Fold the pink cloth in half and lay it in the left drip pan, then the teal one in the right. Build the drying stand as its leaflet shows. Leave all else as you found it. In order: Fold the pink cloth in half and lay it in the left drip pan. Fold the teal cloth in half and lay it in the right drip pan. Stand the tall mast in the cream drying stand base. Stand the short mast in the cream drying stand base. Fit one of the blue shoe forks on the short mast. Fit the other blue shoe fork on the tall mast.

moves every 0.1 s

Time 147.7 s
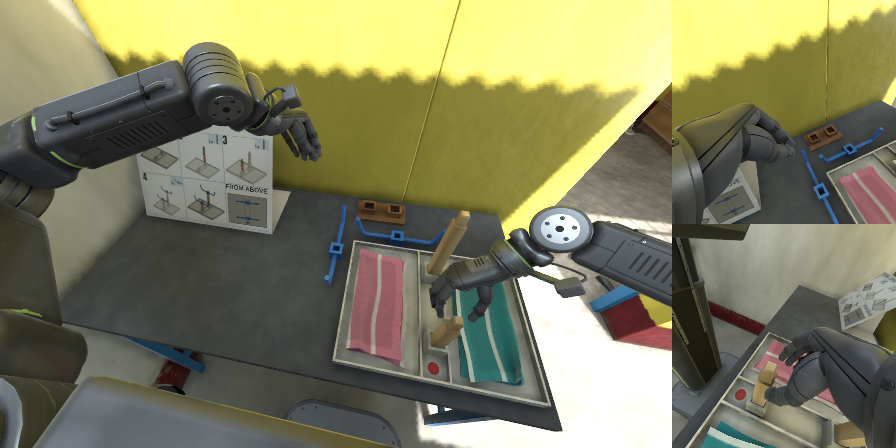C550 R551608296492591460402500521039t513513604i518565605m504565605r490565602l477565592e621560252 L488569356542590493482500402000t513463605i518455606m504458605r489458602l477456592e396546308

R480472507503500498500t500493500i500507500m500507500r500508500l500509500e495489517
R462484504505500497500t500492500r500509500
R446494505507500495500i500505500
R435503509507499495500
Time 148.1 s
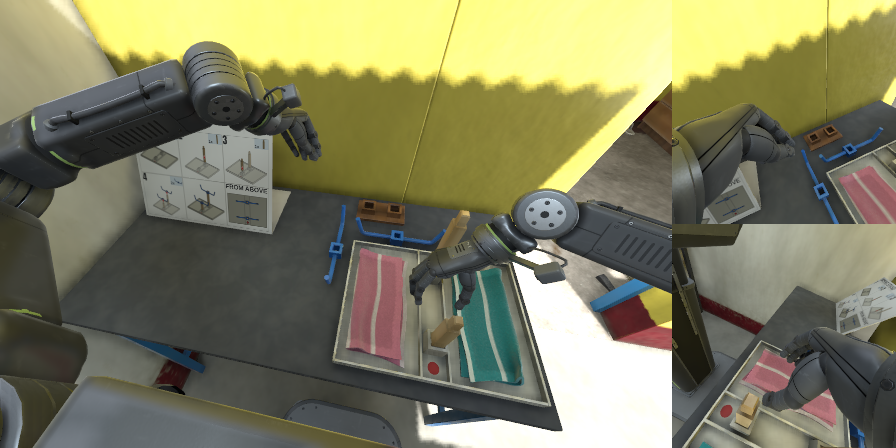C550 R539603299496593464402503521055t513506604i518573606m504573605r490573602l477575592e619557260 L488568356542590493482500402000t513463605i518455606m504458605r489458602l477456592e396546308

R430509514508499494500
R430514520509500494500e457501561
R432517527509500494500
R437519535509499494500
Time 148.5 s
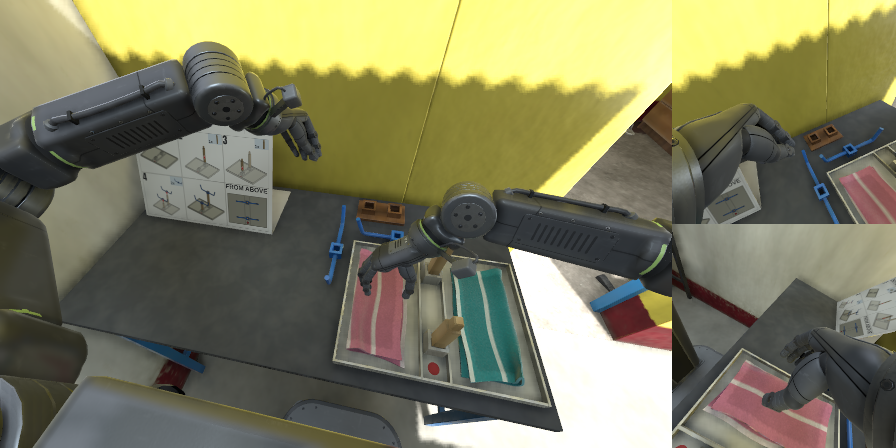C550 R518608306503596472403509521055t513506604i518573605m504573605r490574602l477575592e607558278 L488569356542590493482500402000t513463605i518455606m504458605r489458602l477456592e396546308

R443521542510499494500
R451521550510499495500
R459522556510499495500
R468523562510499494500e445506530
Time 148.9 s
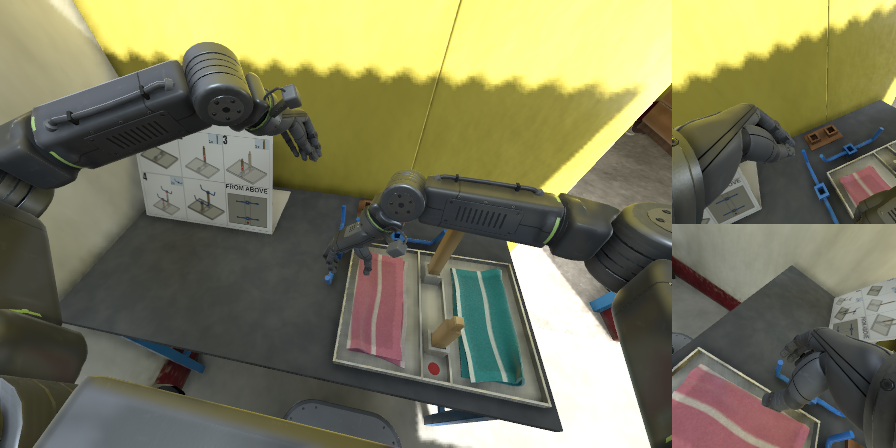C550 R503614323509598481403513520055t513506604i518573605m504573605r490574602l477575592e590560293 L488569356542590493482500402000t513463605i518455606m504458605r489458602l477456592e396546308

R475523565510499494500e446507525
R483525567510499494500e447508521
R489526565510498494500
R494528555509498494500
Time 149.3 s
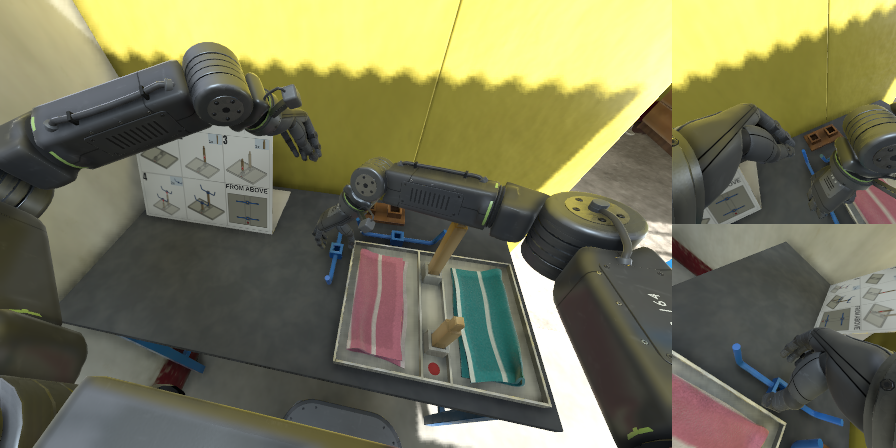C550 R498622344517598490404518520055t513506604i518573605m504573605r490574602l477575592e573562300 L488569356542590493482500402000t513463605i518455606m504458605r489458602l477456592e396546308

R498528542507499495500
R500521526505499497500
hold
hold
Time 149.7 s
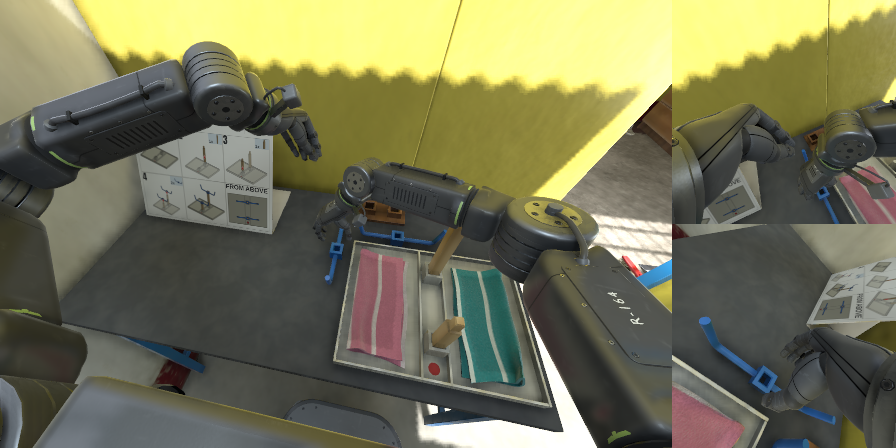C550 R498628353520598494404521520055t513506604i518573605m504573605r490574602l477575592e564566302 L488569356542590493482500402000t513463605i518455606m504458605r489458602l477456592e396546308

hold
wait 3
R501499499
R502499499
hold
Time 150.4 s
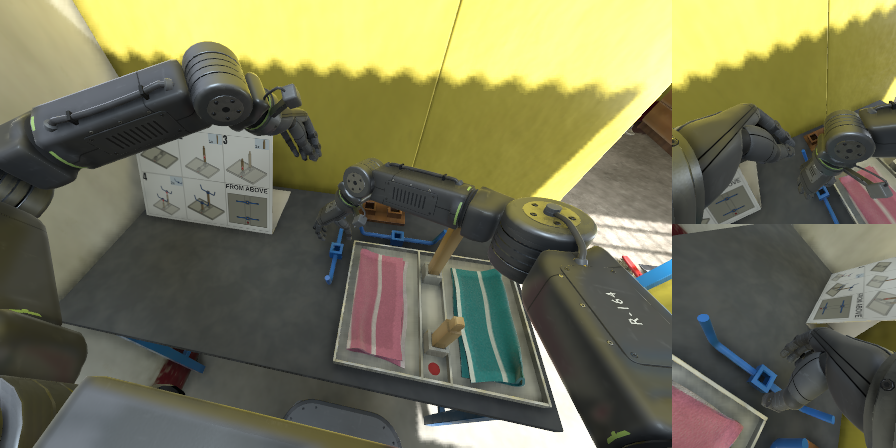C550 R498629353520598495404521520055t513506604i518573605m504573605r490574602l477575592e564566302 L488569356542590493482500402000t513463605i518455606m504458605r489458602l477456592e396546308

R502499499
hold
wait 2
R501511498501500500500
R501524498t500504500i500497500m500497500r500497500l500498500
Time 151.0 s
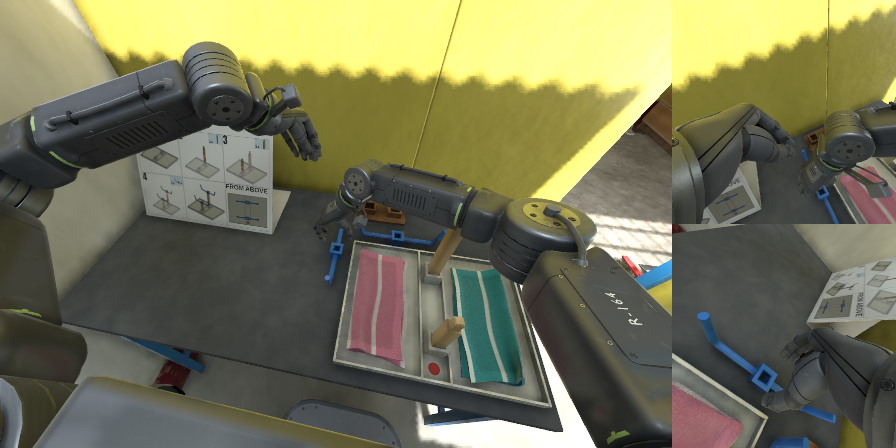C550 R498630353520598496404521520055t513506604i518573605m504573605r490574602l477575592e564566302 L488569356542590493482500402000t513463605i518455606m504458605r489458602l477456592e396546308

R501535498t500506500i500495500m500495500r500495500l500496500
R501539498t500506500i500495500m500495500r500495500l500496500
R501534499t500505500i500495500m500495500r500495500l500496500
R501526498t500504500i500495500m500495500r500495500l500496500e491512497
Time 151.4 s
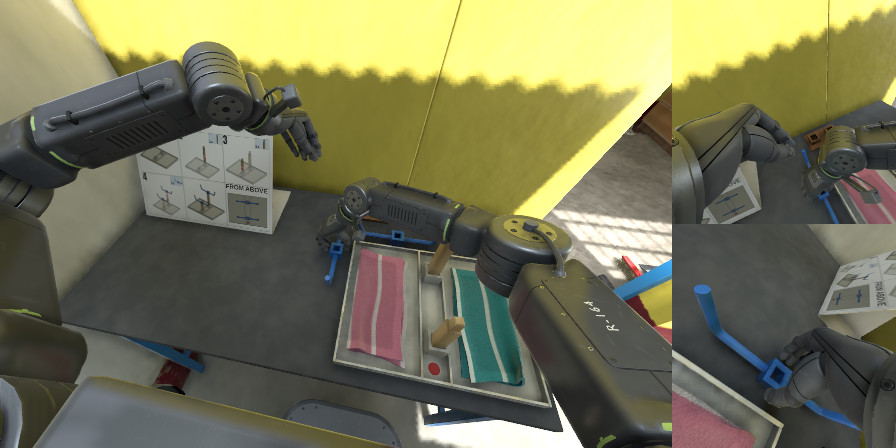C550 R498642353520598496404521520042t513513604i518566605m504567605r490567602l477569592e561573301 L488569356542590493482500402000t513463605i518455606m504458605r489458602l477456592e396546308

R501516498501500500500t500504500i500495500m500495500r500495500l500496500
Rt500504500i500495500m500495500r500495500l500496500
Rt500504500i500495500m500495500r500495500l500496500
R501500499t500504500i500495500m500495500r500495500l500496500
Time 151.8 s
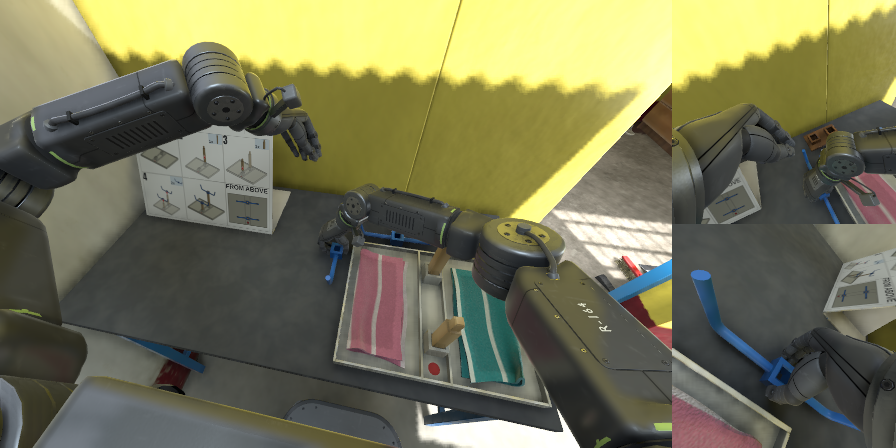C550 R498645353520598496404521520033t513516604i518561606m504561606r490561602l477564592e560574300 L488569356542590493482500402000t513463605i518455606m504458605r489458602l477456592e396546308

Rt499500500i500499500m500499500r500494500l500495500
Rt500508499i500497499m500499499l500494500
Rt501516496i500493498m500497498r500498499
Rt501519496i500493498m500496499r500498499
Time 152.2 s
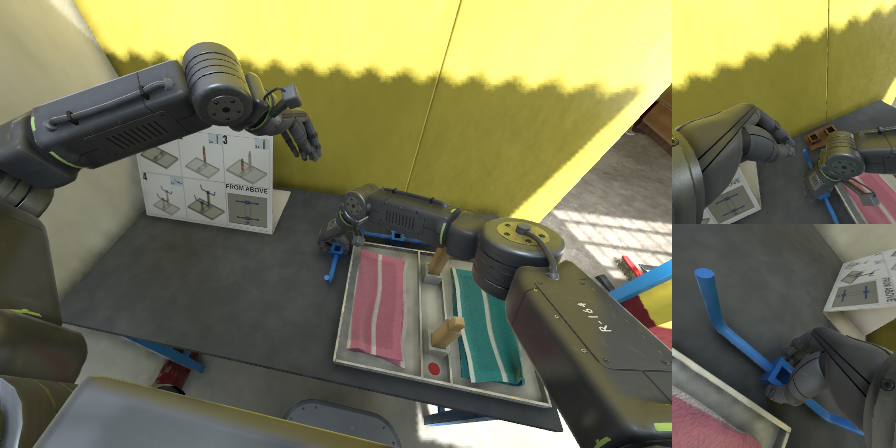C550 R498645353520598496404521520031t513517604i518560605m504560605r489559602l477558592e560574300 L488569356542590493482500402000t513463605i518455606m504458605r489458602l477456592e396546308

Rt501514497i500494499m500497499
R500498499t500512498r500498500
R500492499t500513498
R500484499t500513497i499493498
